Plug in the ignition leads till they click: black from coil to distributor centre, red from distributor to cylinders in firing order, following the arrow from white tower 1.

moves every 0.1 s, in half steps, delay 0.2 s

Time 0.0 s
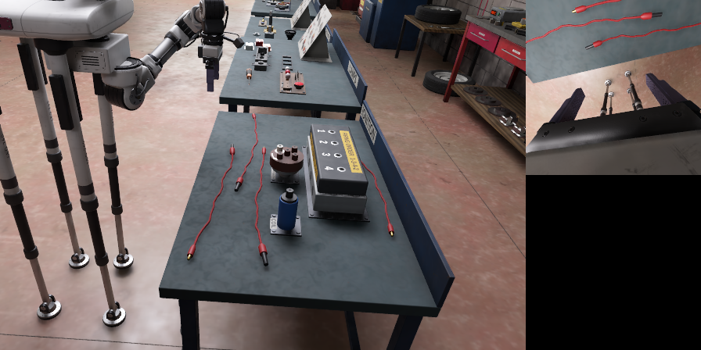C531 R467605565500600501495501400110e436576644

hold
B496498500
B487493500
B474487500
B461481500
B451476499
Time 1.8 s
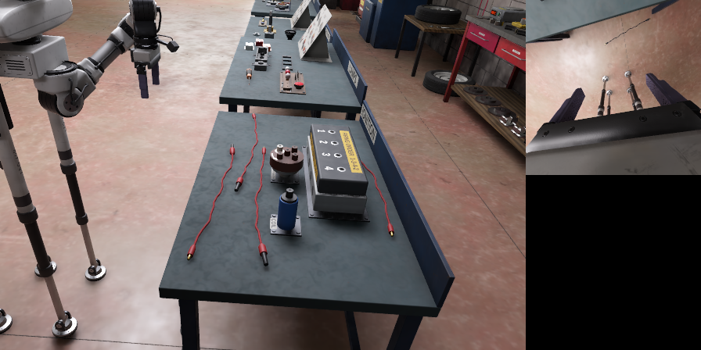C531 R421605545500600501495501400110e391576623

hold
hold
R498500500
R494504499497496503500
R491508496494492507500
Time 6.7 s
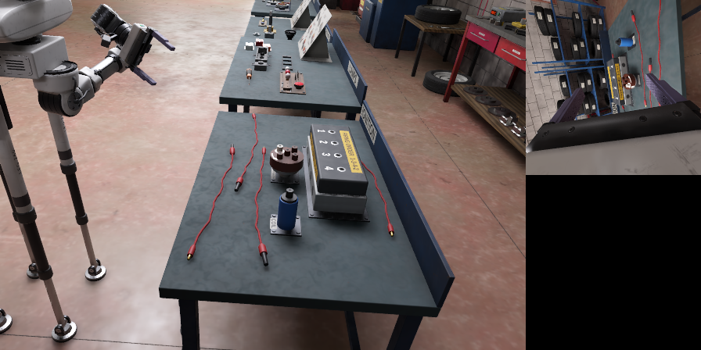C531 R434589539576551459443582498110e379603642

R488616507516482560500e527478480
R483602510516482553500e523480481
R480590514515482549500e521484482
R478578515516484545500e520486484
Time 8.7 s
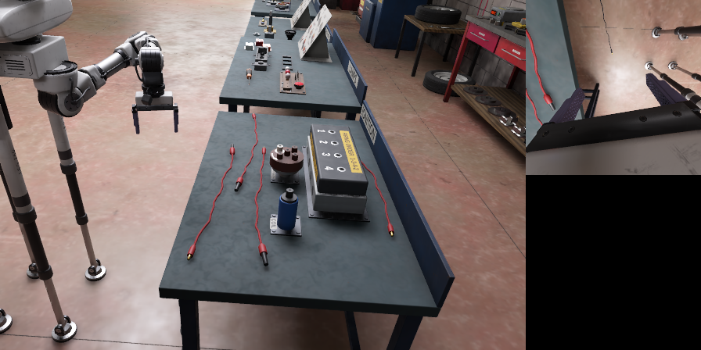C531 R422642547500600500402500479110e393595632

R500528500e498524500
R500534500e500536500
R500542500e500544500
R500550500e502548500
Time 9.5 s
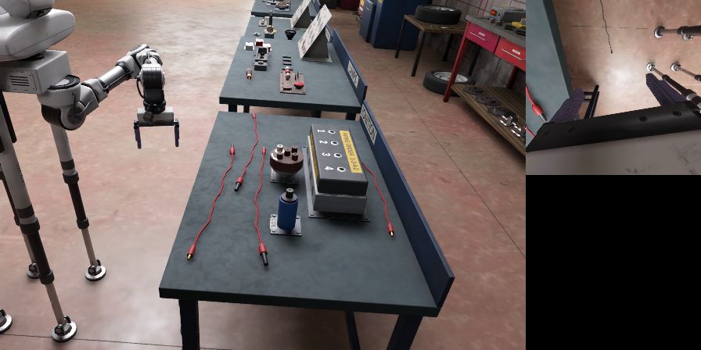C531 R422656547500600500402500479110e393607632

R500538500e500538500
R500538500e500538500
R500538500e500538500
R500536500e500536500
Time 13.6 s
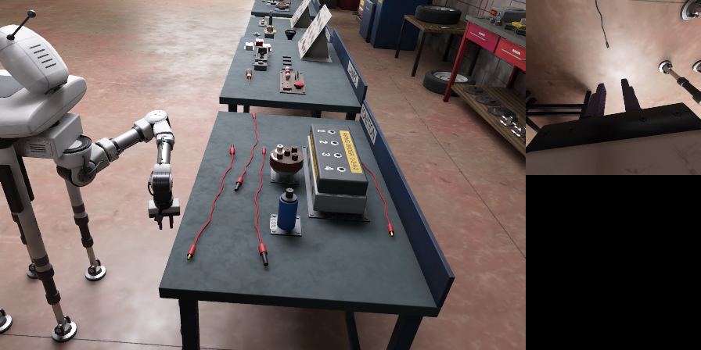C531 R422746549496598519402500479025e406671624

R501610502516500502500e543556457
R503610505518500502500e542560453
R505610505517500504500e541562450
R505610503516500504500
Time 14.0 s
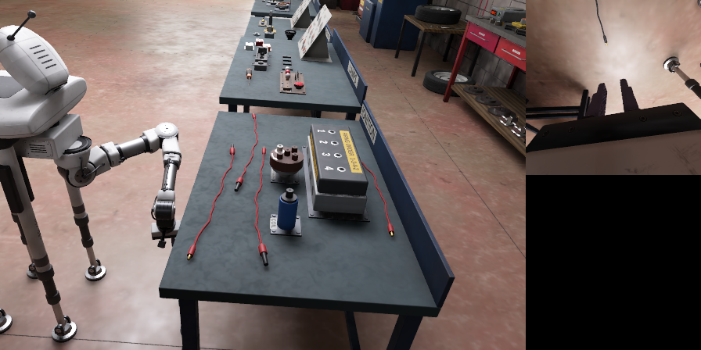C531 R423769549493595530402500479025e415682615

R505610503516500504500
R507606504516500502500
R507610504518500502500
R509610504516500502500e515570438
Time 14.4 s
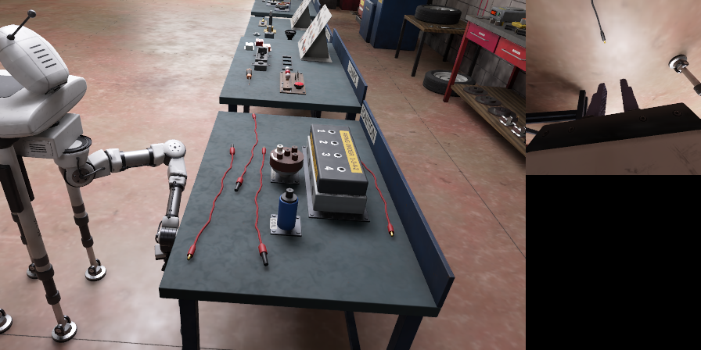C531 R424792550490591541402499479025e422696605

R509608504516502502500e512568433
R509608504516502502500
R508608502516500504500
R509608504516500504500e478596445
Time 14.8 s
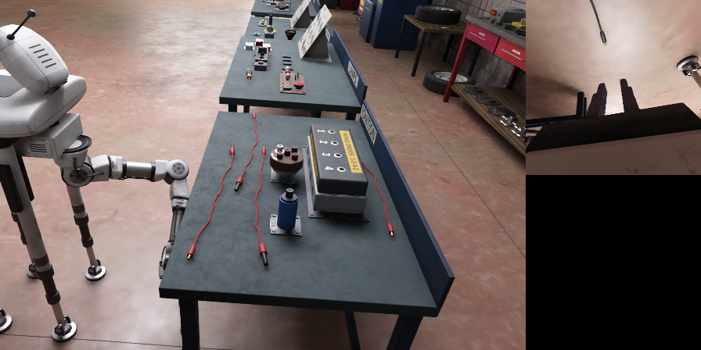C531 R426815552489584552402500479025e426711592

R509608504516500502500e468600443
R507604504516500502500e461598441
R510592502514500501500e459588439
R507572504512500503500e463566448
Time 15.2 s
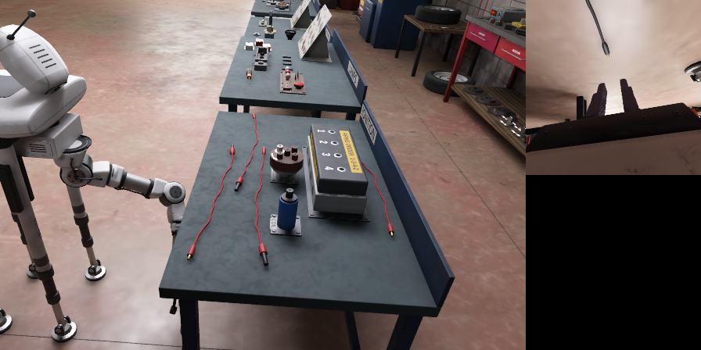C531 R427838552486577562402500479025e422730579

R505550503508500502500
R502526500
hold
hold
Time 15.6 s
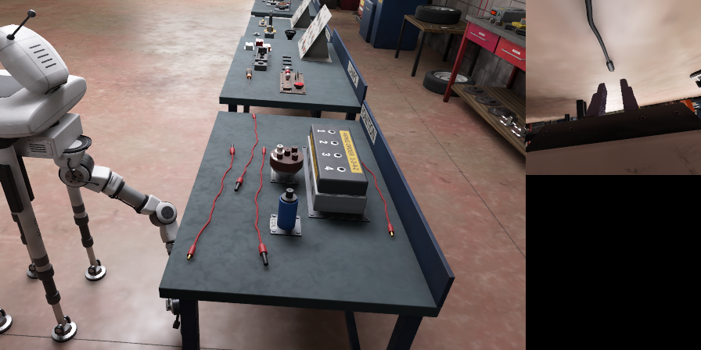C531 R429853553484571569402499479025e415744568

hold
hold
hold
R502500500
R502502499
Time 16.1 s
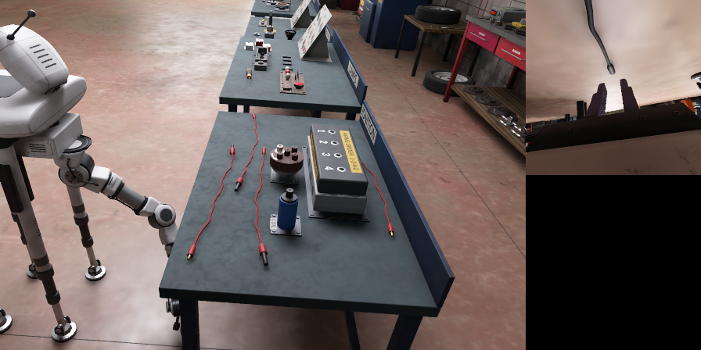C531 R429854553485571569402500479025e414745567

hold
hold
hold
R499512512502502500500
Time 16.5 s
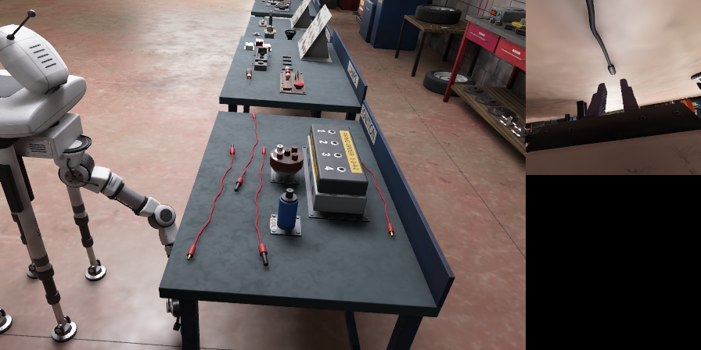C531 R429855553485571569402500479025e414745567

R496526524504502499500e482522498
R492538531506500499500e470536497
R492542535506500501500
R494538532504500501500
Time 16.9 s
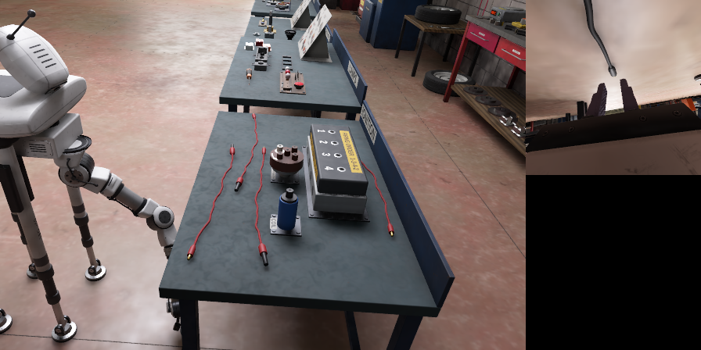C531 R429858556486569571402500480025e413747566

R496530526
R497526520
R495526519
R496524517e480520497
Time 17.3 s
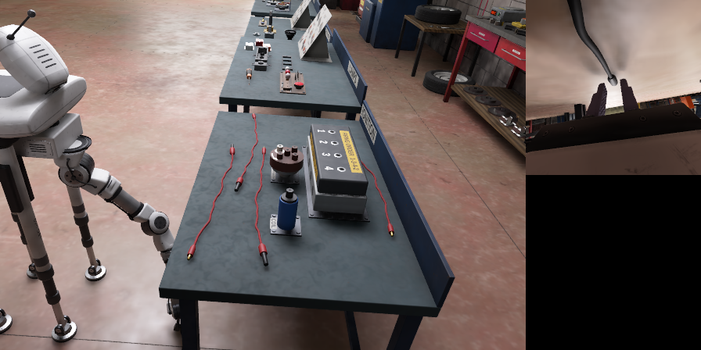C531 R427865562485568572402500479025e407753565

R496520517e479520501
R496516516e485518501
Re491512502
hold
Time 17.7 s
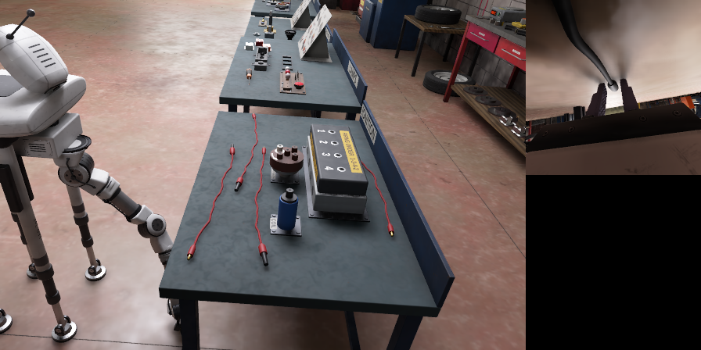C531 R427868564485568572402500479025e404756564

hold
R497508512502500500475
R498502510
R498500510
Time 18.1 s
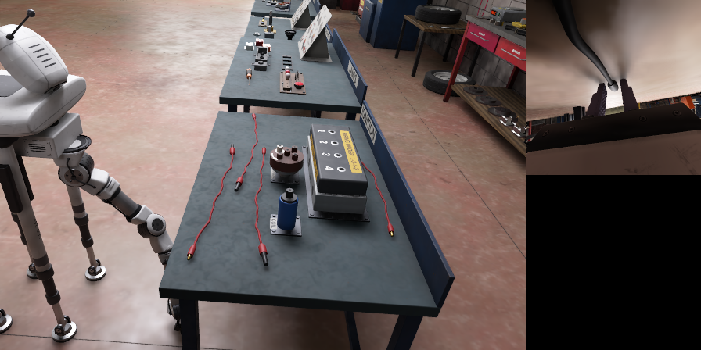C531 R427868564485568572402500479025e404756565

hold
hold
hold
hold
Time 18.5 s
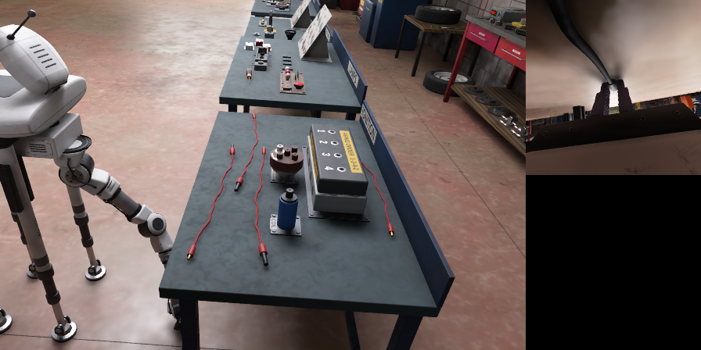C531 R427868565485567573402500479014e404756566

hold
hold
R500478498
R500454498498500500500
R503426495496500499500
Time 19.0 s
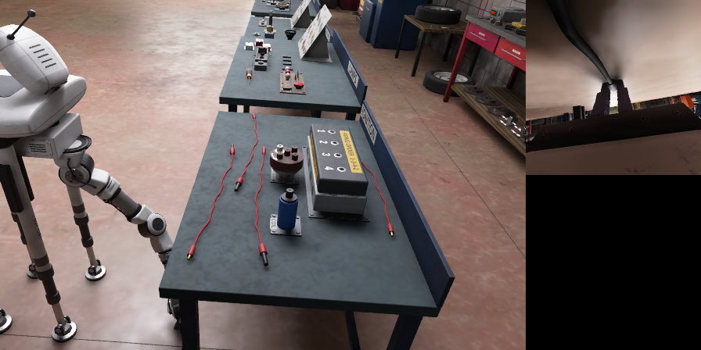C531 R427868565485567573402500479013e404756566

R499410487496500499500e537446569
R497400477492500498500e535440566
R496398466488500499500e529442560
R496398458484498498500e521446557
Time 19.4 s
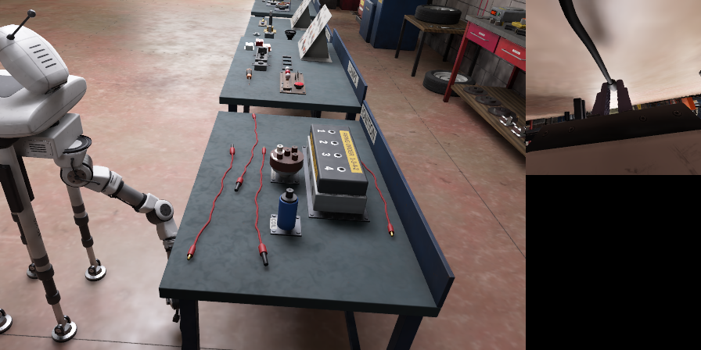C531 R427852563486569571402501480013e410748578

R495398453482498498500e517450549
R495400452480500497500e512454542
R495400452480500497500e510458535
R496400450480500497500e509462531
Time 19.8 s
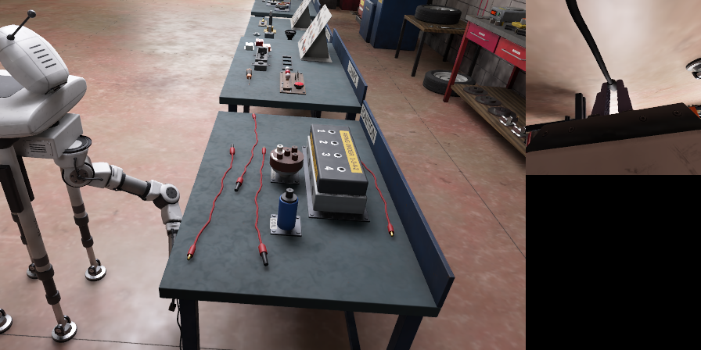C531 R426831555487578562402500480013e415737590

R496400450483500496500e520448521
R496400450483498496500e526436512
R496400450480498497500e529424507
R495400452480500497500e527422509
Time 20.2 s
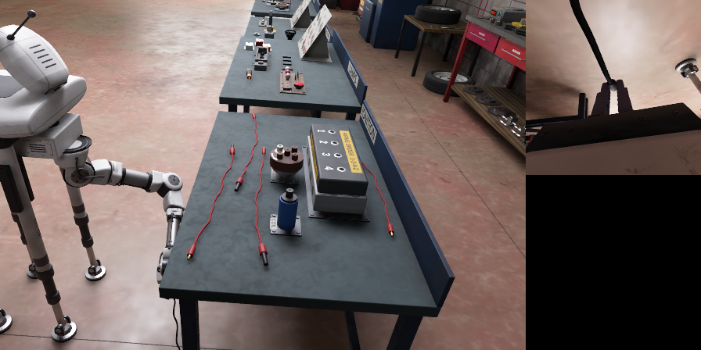C531 R425810545490586551402501480013e417727597

R495398453480500497500e517440508
R497398454480500497500e515436508
R496398456480500497500e515426508
R496396456480500497500e510434509
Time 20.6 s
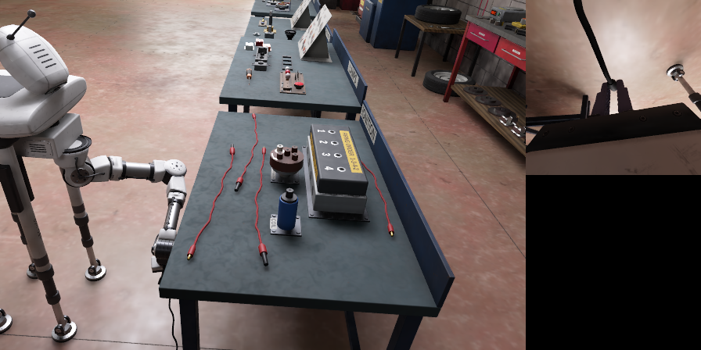C531 R424789535492592538402500479013e422713599

R498396458480500497500
R499396461480500497500
R499396463480500497500
R498394465481502495500e499462504
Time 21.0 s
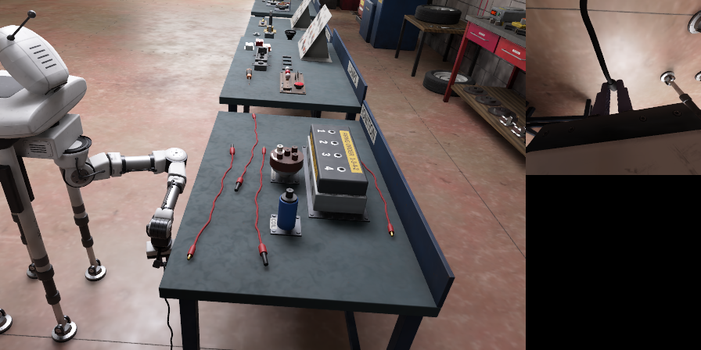C531 R423765525495597523402500479013e424698601

R500394465481502495500e501460504
R502394466480502497500e501456502
R499396469480500497500e496436509
R501388469480500497500e494426509
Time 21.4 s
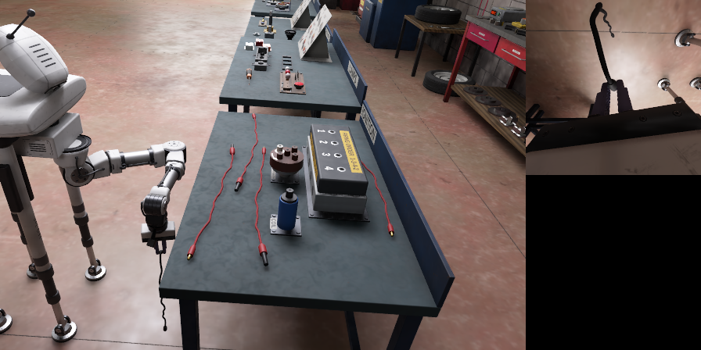C531 R423745518498599511402501480013e424692602

R501392471480502497500e492444506
R502392474480502497500e493462504
R502390476478502497500e493470502
R504390476480502497500e496470499
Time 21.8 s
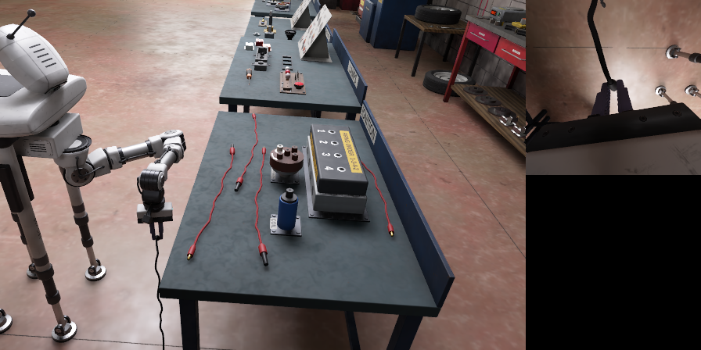C531 R423723512501600497402500481013e423680603

R504390476480502497500e497470495
R504390476480502497500e498470493
R503390478480502497500e496466493
R503396480480502497500e496468491
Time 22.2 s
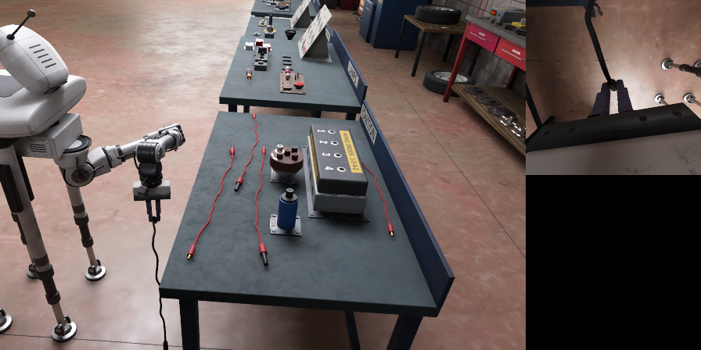C531 R424699507503598482402500483013e422673602

R502404482483502496500e498474491
R502426484486502497500e498476489
R501448488490500500500
R501474494494500501500
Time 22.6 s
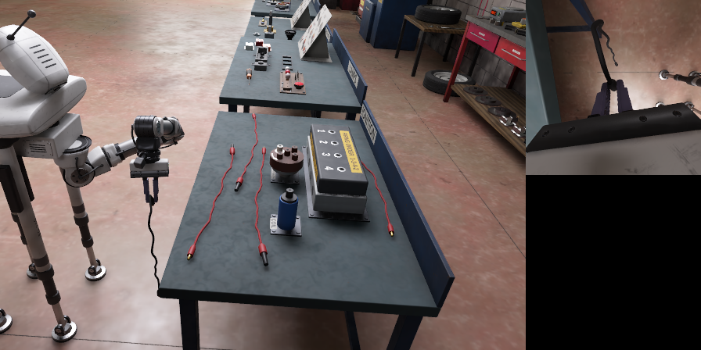C531 R425678503505595470401500484013e421666601

hold
R500500500
hold
hold
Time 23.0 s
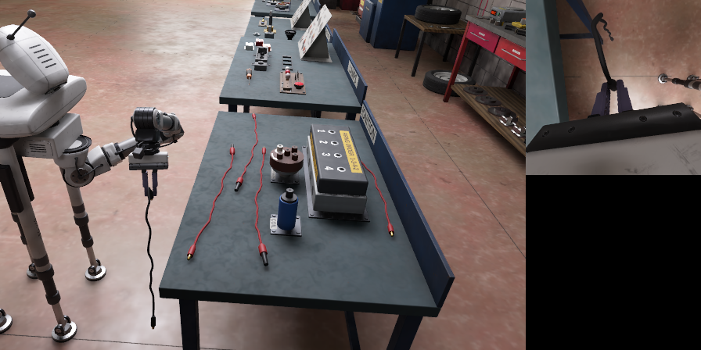C531 R425673502505594466401500484013e421664599

hold
hold
hold
hold
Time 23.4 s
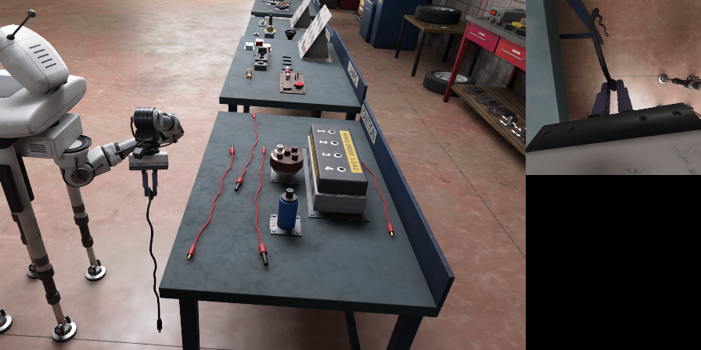C531 R425674502505594466401500484013e421664599

hold
hold
hold
hold
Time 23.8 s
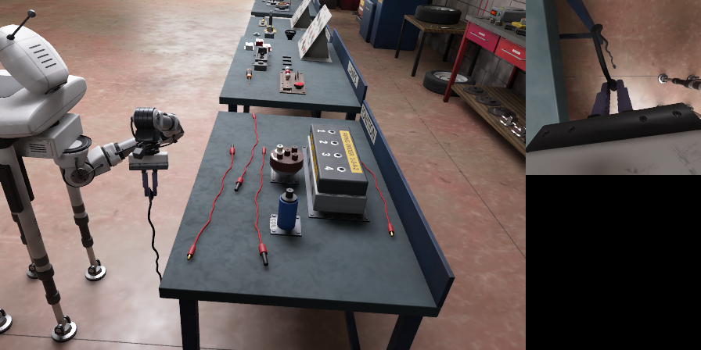C531 R425674502505594466401500484013e421664599

hold
hold
hold
hold
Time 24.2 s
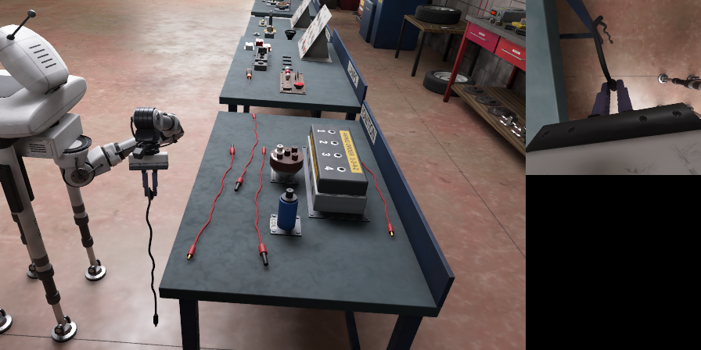C531 R425674502505594466401500484013e421664599

hold
hold
hold
hold
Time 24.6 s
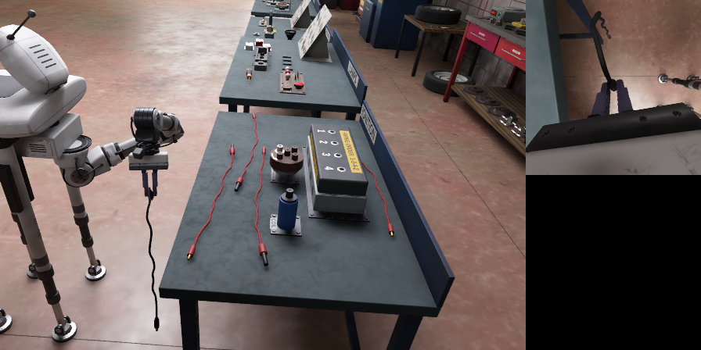C531 R425674502505594466401500484013e421664599

hold
hold
hold
hold
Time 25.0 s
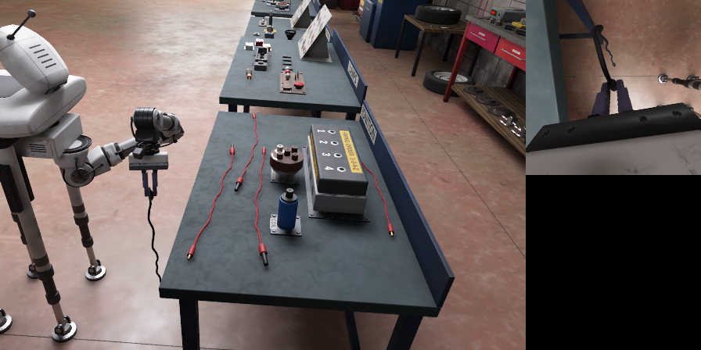C531 R425674502505594466401500484013e421664599

hold
hold
hold
hold
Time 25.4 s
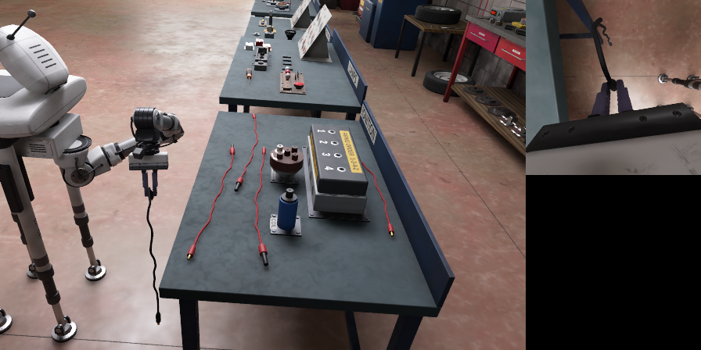C531 R425674502505594466401500484013e421664599

hold
hold
hold
hold
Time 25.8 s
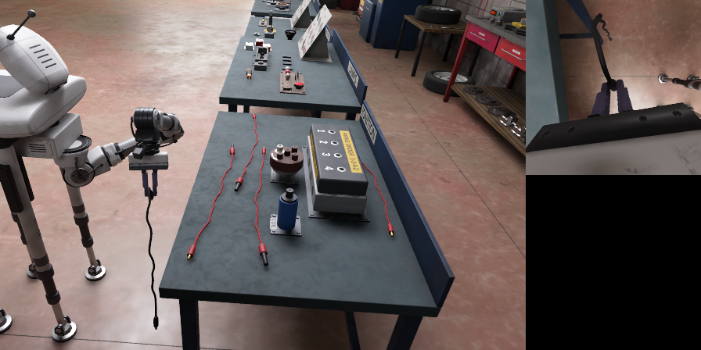C531 R425674502505594466401500484013e421664599

hold
hold
hold
hold
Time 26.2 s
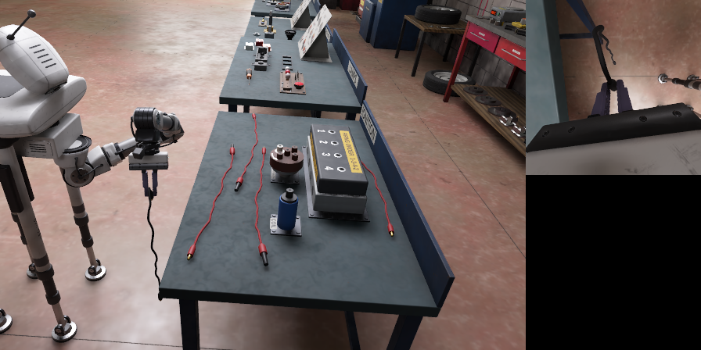C531 R425674502505594466401500484013e421664599

hold
hold
hold
hold
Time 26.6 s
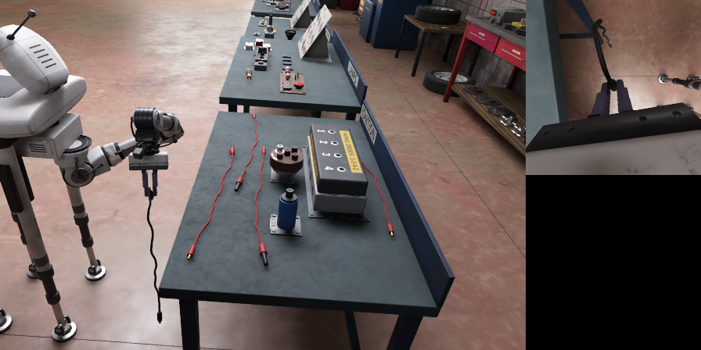C531 R425674502505594466401500484013e421664599

hold
hold
hold
hold
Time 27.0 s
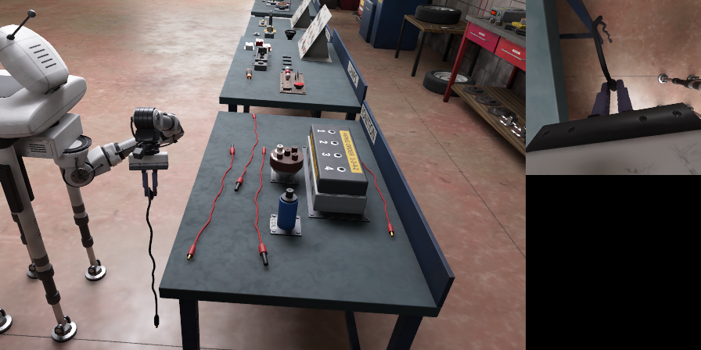C531 R425674502505594466401500484013e421664599

hold
hold
R500498500
R500492500e500492500
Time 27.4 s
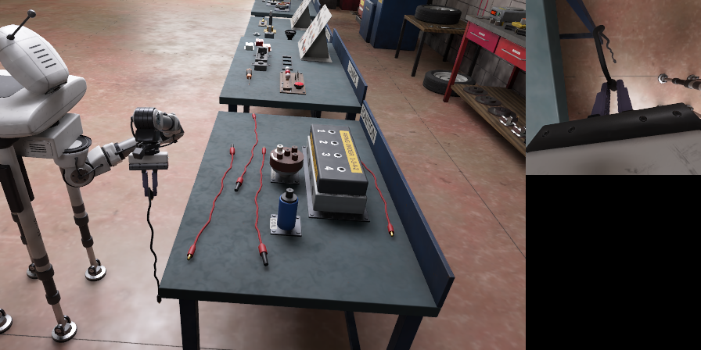C531 R425674502505594466401500484013e421664599

R500484500e500484500
R500478500e500476502
R500474500e500472502
R500466500e500466500
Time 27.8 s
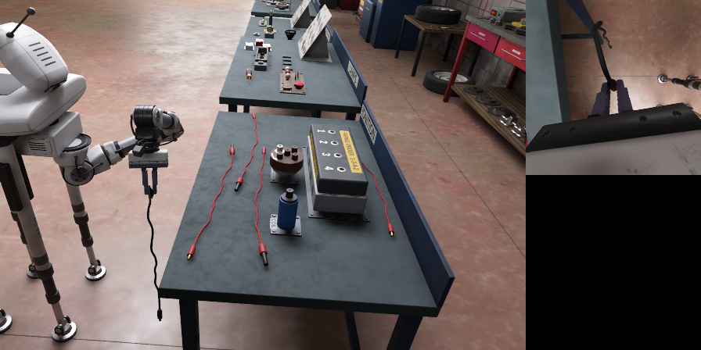C531 R425671502505594466401500484013e421662599

R500460500e500460500
R500454500e500454500
R500448500e500450500
R500442500e499448498
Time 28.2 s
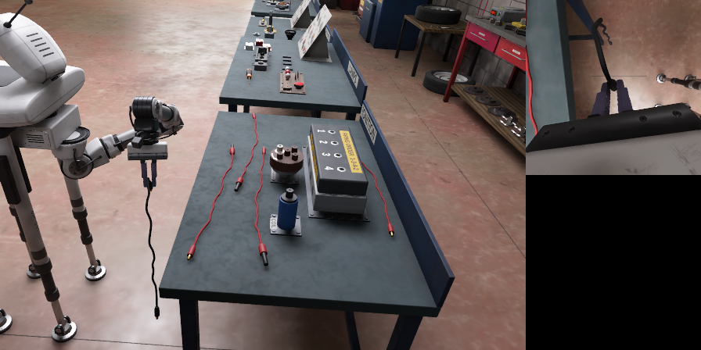C531 R425663502505594466401500484013e421653599

R500446500e499452496
R500456500e500460498
R500460500e500462500
R500462500e500462500
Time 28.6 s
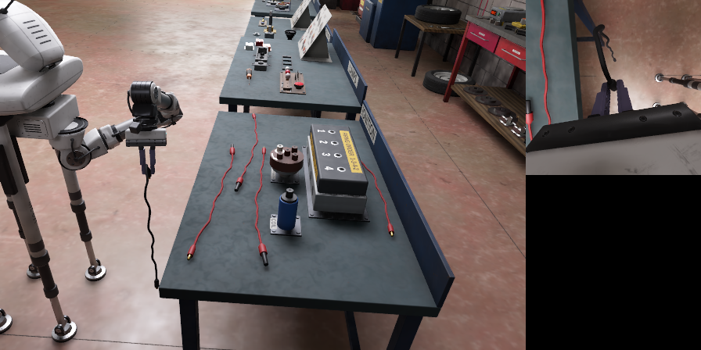C531 R425653502505594466401500484013e421645599

R500464500e500462502
R500460500e500460500
R500460500e500460500
R500460500e500460500
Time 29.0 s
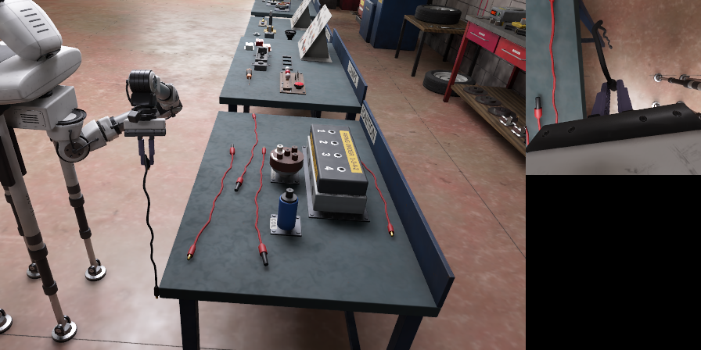C531 R425645502505594466401500484013e421637599

R500460500e500460500
R500460500e500460500
R500460500e500460500
R500460500e500460500
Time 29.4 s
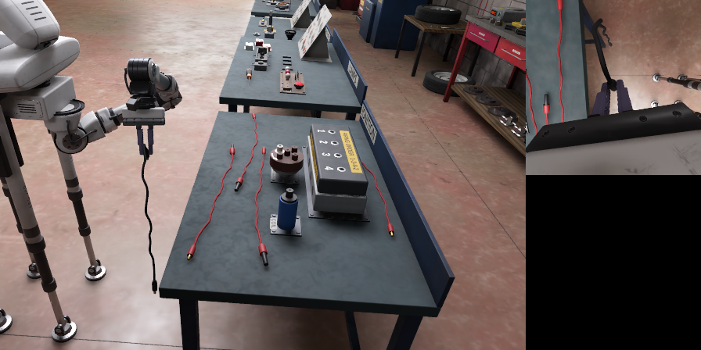C531 R425636502505594466401500484013e421628599

R500458500e500460500
R500458500e500460500
R500462500e500460500
R500458500e500458500
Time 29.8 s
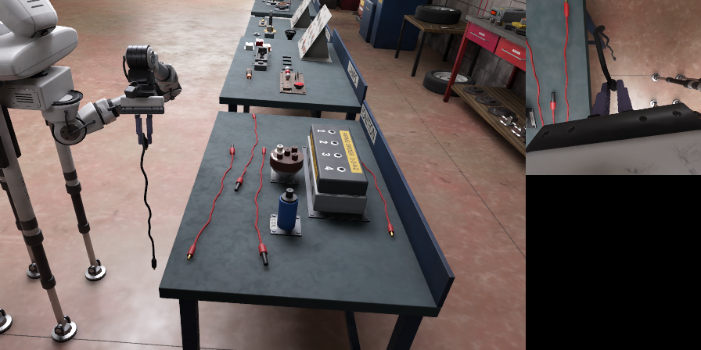C531 R425628502505594466401500484013e421620599

R500458500e500458500
R500456500e500458500
R500458500e500460500
R500462500e500462500
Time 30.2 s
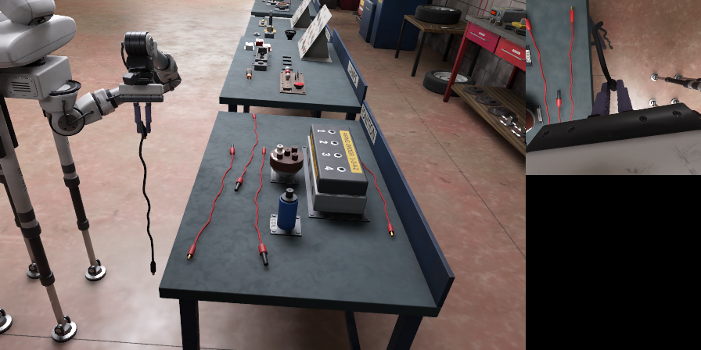C531 R425619502505594466401500484013e421611599

R500464500e500462500
R500462500e500460500
R500456500e500458500
R500456500e500458500
